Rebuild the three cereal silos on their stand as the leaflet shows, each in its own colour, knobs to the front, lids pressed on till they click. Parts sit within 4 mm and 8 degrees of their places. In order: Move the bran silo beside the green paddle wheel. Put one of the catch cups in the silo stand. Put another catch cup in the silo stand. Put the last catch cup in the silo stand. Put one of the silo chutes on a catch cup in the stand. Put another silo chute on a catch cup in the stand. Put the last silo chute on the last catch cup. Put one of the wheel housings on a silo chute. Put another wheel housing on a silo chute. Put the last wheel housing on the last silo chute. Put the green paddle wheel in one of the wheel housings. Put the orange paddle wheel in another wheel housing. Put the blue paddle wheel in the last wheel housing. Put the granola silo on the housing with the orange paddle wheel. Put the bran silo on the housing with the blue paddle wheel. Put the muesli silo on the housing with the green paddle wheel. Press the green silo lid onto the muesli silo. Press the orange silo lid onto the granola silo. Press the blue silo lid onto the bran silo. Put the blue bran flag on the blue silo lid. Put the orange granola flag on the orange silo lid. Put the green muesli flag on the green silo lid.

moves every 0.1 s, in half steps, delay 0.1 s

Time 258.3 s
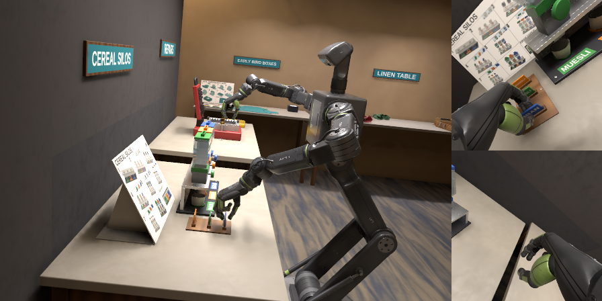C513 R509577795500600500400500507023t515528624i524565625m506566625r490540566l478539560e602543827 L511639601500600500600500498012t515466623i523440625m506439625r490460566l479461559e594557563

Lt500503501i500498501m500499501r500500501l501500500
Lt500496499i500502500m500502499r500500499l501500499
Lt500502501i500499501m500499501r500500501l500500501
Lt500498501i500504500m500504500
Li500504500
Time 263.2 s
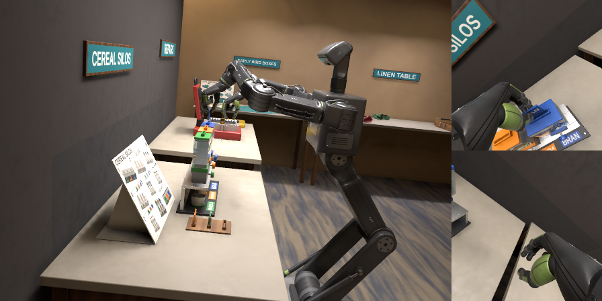C513 R510577796500600500400500507023t515528624i524565625m506566625r490540566l478539560e602542827 L485560712500600500600500498000t515461624i524447625m506447625r490457555l478458551e535535641

L502510500
L504508498500502502500
L504512498
L502514498
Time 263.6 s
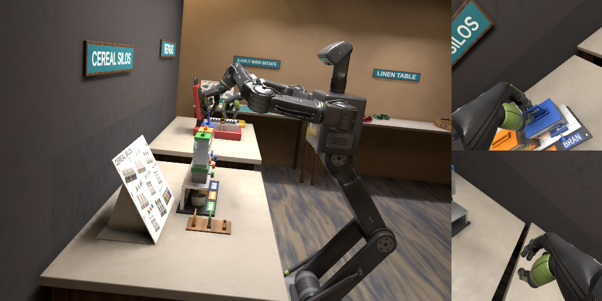C513 R509577796500600500400500507023t515528624i524565625m506566625r490540566l478539560e602542827 L485562713498600499600502495000t515461624i524447625m506447625r490457555l478458551e535536640

L502512498
L502508498
hold
hold
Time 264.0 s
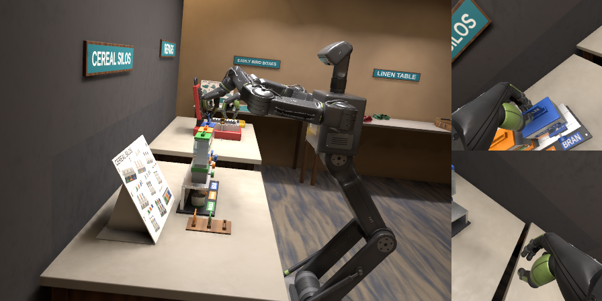C513 R509577796500600500400500507023t515528624i524565625m506566625r490540566l478539560e602542827 L485566713498600500600502495000t515461624i524447625m506447625r490457555l478458551e535538640

Lt501490497i499506498m500505498
Lt500497499i500502499m500502499
Lt500501500i500499500m500499500
Lt500503500i500497500m500497500
Lt500505500i500495500m500495500
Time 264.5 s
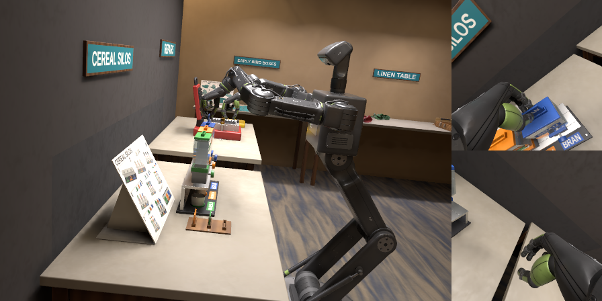C513 R510577796500600500400500507023t515528624i524565625m506566625r490540566l478539560e602542827 L485566713498600500600502495001t515462624i524446626m506446625r490457555l478458551e535538640

Lt500507500i500491500m500493500r500501504l501502503
Lt500504500i500494500l500501503
Lr500502506l500502505
L504496496
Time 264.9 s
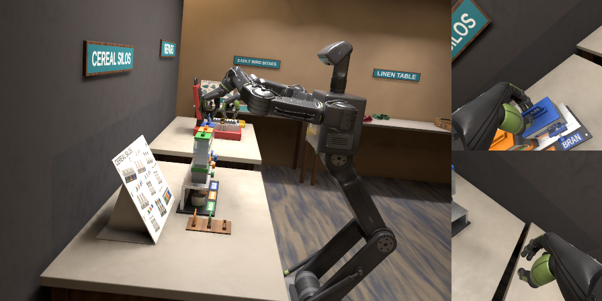C513 R509577796500600500400500507023t515528624i524565625m506566625r490540566l478539560e602542827 L485566713498600500600502495015t515469624i524438625m506439625r490458559l478459553e535538640

L502488496r500500502l500500502
L502474496r500500502l501500502
L502454488r500500502
L502438472r500501503e506464486
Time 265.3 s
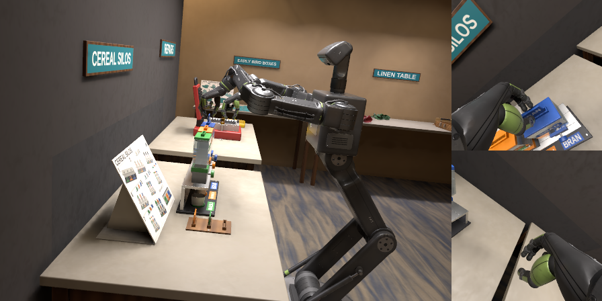C513 R509577796500600500400500507023t515528624i524565625m506566625r490540566l478539560e602542827 L485563712498600500600502495016t515469624i524438625m506438625r490459562l478460557e535537640

L501442440r500500502l500500502
L500456410r500500502
L500478386
L502500372500498498500
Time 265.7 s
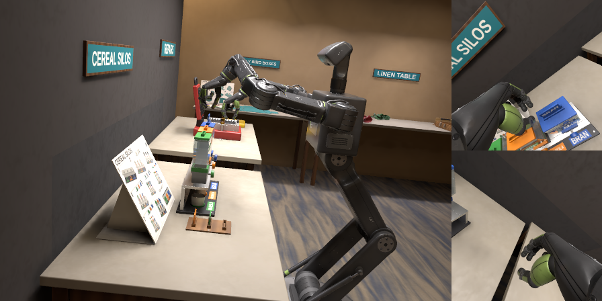C513 R510577796500600500400500507023t515528624i524565625m506566625r490540566l478539560e602542827 L485552701497600500600503495016t515469624i524438625m506438625r490460566l478461559e536532631

L502510368e526518394
L502510368e536518393
L502508370e540522403
L502510370e546522409
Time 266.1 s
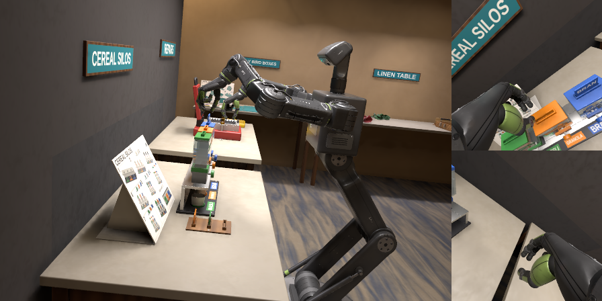C513 R509577796500600500400500507023t515528624i524565625m506566625r490540566l478539560e602542827 L485553673498600500600502496016t515469624i524438625m506438625r490460566l478460560e542536607

L500512368e551520417
L500514368500498500500e557520421
L502524374500498498500
L502536380
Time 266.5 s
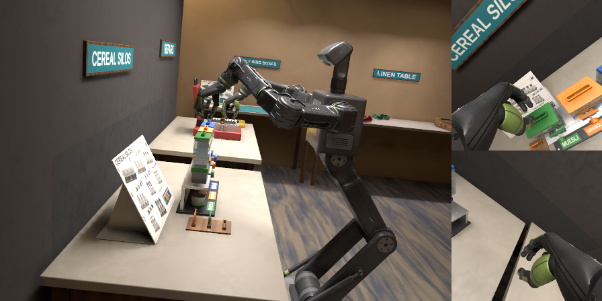C513 R510577796500600500400500507023t515528624i524565625m506566625r490540566l478539560e602542827 L484557645499600500600501496016t515469624i524438625m506438625r490460566l478460560e553540588

L502562398
L503584416
L503604434
L503614448
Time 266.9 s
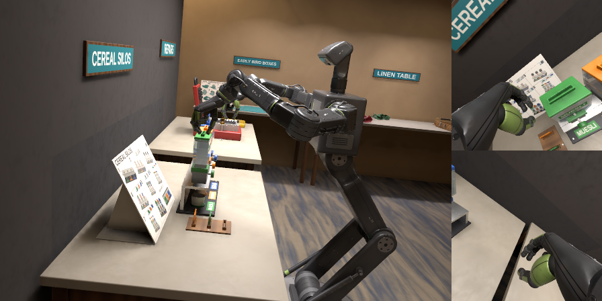C513 R510577796500600500400500507023t515528624i524565625m506566625r490540566l478539560e602542827 L484570622500600501600500497016t515469624i524438625m506438625r490460566l478460560e566548576

L503618454e540530477
L501620456
L503620456
L503620456
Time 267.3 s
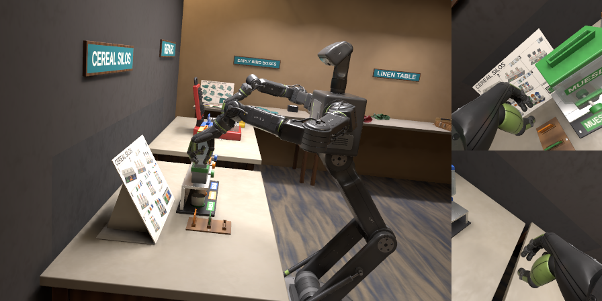C513 R509577796500600500400500507023t515528624i524565625m506566625r490540566l478539560e602542827 L484592613500600501600500497016t515469624i524438625m506438625r490460566l478460560e574555571

L503614458498498500500
L503604464
L502576474
L502548484
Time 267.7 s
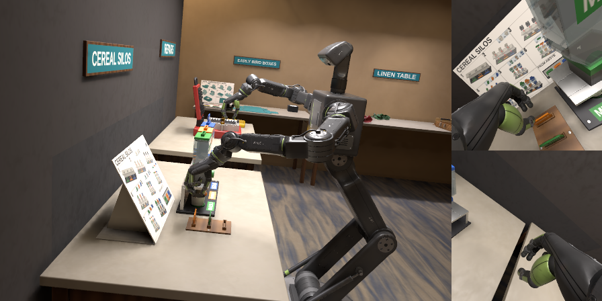C513 R509577795500600500400500507023t515528624i524565625m506566625r490540566l478539560e602542827 L484621603500600500600500498016t515469624i524438625m506438625r490460566l478460560e578562570

L504522494
hold
hold
hold
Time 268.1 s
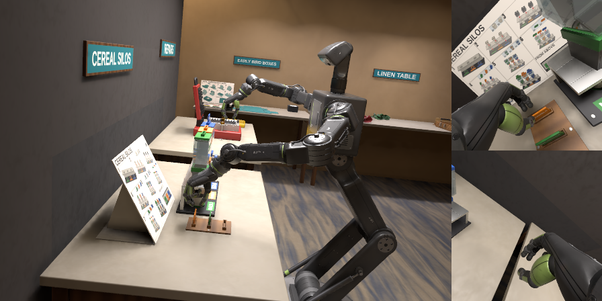C513 R509577795500600500400500507023t515528624i524565625m506566625r490540566l478539560e602542827 L484628601500600500600500498016t515469624i524438625m506438625r490460566l478460560e578565571

hold
hold
L500496500
L500496502
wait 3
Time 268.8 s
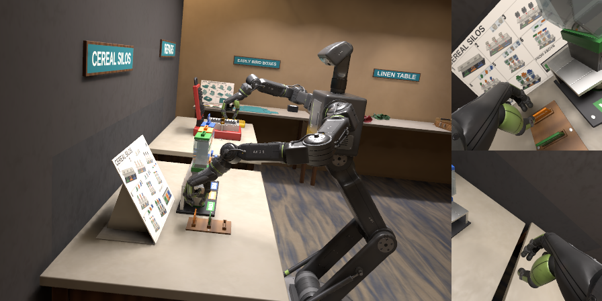C513 R510577796500600500400500507023t515528624i524565625m506566625r490540566l478539560e602542827 L484628601500600500600500498016t515469624i524438625m506438625r490460566l478460560e578565571

L502514502t500497500i499502500m500501500
L502530504t501493498i499504499m500503499r500500498l501500498e492506506
L502540506t500497500i500502500m500501500r500500499l501500500
L502542504t500502500i500499500r500500501
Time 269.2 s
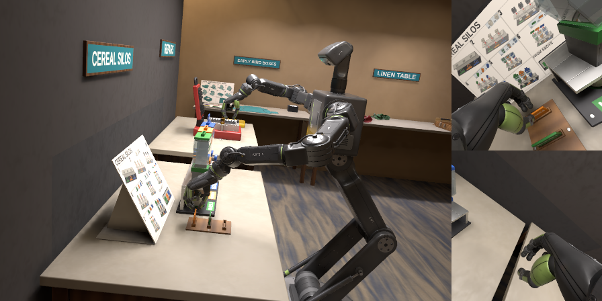C513 R510577796500600500400500507023t515528624i524565625m506566625r490540566l478539560e602542827 L484632601500600500600500498009t515464623i523441625m506440624r490460565l479460559e577565571

L504536500r500500501
L502522500i500499500
L502510500
hold
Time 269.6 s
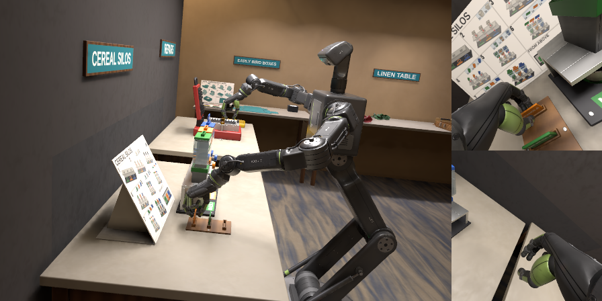C513 R509577796500600500400500507023t515528624i524565625m506566625r490540566l478539560e602542827 L484639602500600500600500498013t515467624i523439625m506439625r490460566l479461559e576568573

hold
Lt500496500i500505500m500504500
hold
Li500505500m500504500
Lt500497500i500505500m500504500
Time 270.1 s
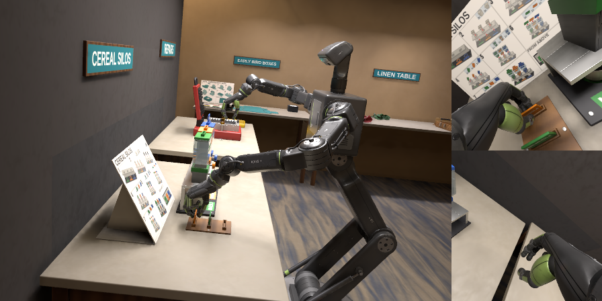C513 R510577796500600500400500507023t515528624i524565625m506566625r490540566l478539560e602542827 L484639602500600500600500498006t515464624i524443625m506443625r490460566l479461559e576569573

Li500505500m500504500
Lt500497501i500505500m500504501
Lt500499500i500502499m501500500
Lt501494497i499503498m500501498r500500499l500500499
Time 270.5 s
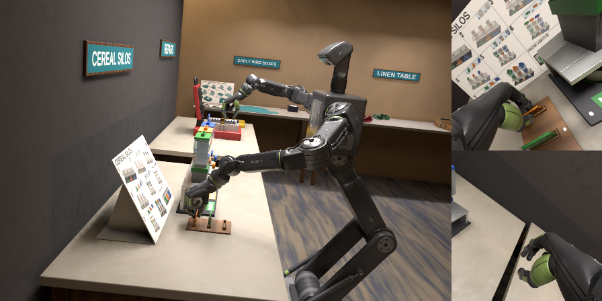C513 R510577796500600500400500507023t515528624i524565625m506566625r490540566l478539560e602542827 L484639602500600500600500498002t515464625i524447626m506447626r490460566l479461559e576568573

Lt501488495i498505497m500504497r500500497l500500497
Lt501486495i498507497m499505497
L502496500r500500497l500500497
L502490500t501488496r500500497
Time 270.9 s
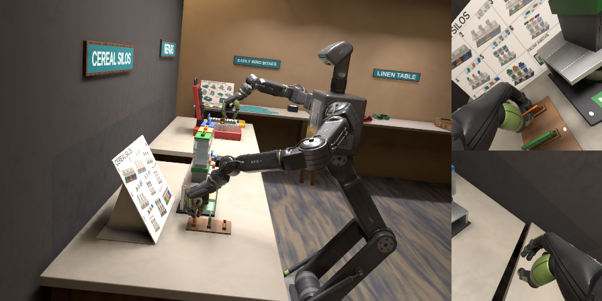C513 R509577796500600500400500507023t515528624i524565625m506566625r490540566l478539560e602542827 L484639602500600500600500498000t515461623i524447625m506446624r490460563l479460557e576568573

L502478500m500505498r500500497l501499498
L504452504r500500497l501499498
L510426510
L518402522r500499497l500500498
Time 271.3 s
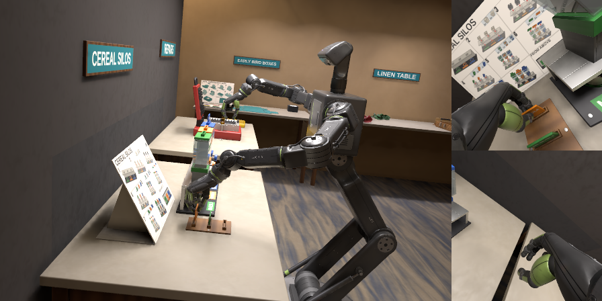C513 R509577795500600500400500507023t515528624i524565625m506566625r490540566l478539560e602542827 L484632603500600500600500498000t515461623i524447625m506446625r491460560l479459554e577567572

L525388532
L529378538m499506497l500500498
L531376541e504460490
L529376543t502489496r499499499l500499499e494462496
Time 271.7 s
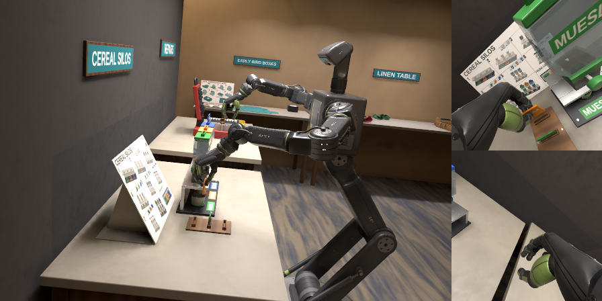C513 R510577796500600500400500507023t515528624i524565625m506566625r490540566l478539560e602542827 L490608609499600500600501498000t515461623i524447625m506446625r491459557l479459552e580559569

L527376544e486468502
L523376544e476468508
L519376546r500499499
L519384554
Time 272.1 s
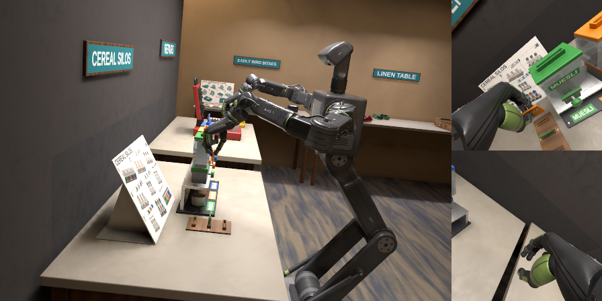C513 R509577796500600500400500507023t515528624i524565625m506566625r490540566l478539560e602542827 L495581619499600500600501498000t515461623i524447625m506446625r490458557l478459551e578552569

L519398566502502500500
L516422586
L510444606
L500458620e419466571
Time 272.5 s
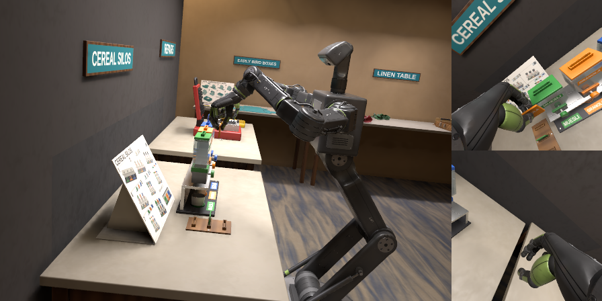C513 R510577795500600500400500507023t515528624i524565625m506566625r490540566l478539560e602542827 L499562635499600500600501497000t515461623i524447625m506446625r490458556l478459551e567545575

L490466624502500498500
L474472620
L460478615
L454496601
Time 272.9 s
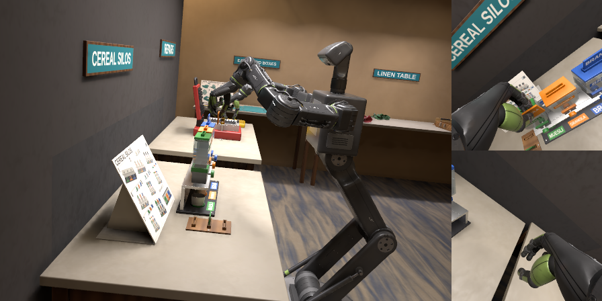C513 R509577796500600500400500507023t515528624i524565625m506566625r490540566l478539560e602542827 L495555662500600500600500497000t515461623i524447625m506446625r490458556l478459551e550539593

L453516581
L465528553
L480528526
L492516506
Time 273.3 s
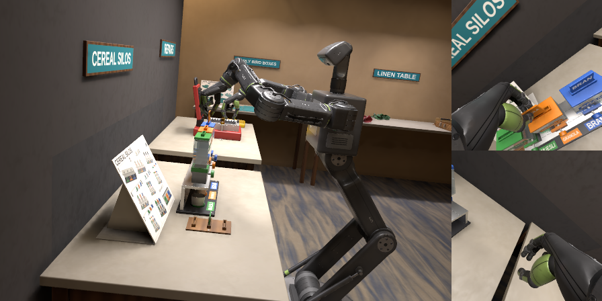C513 R509577796500600500400500508023t515528624i524565625m506566625r490540566l478539560e602542827 L486558678500600500600500497000t515461623i524447625m506446625r490458556l478459551e540538610

hold
L502498498
hold
hold
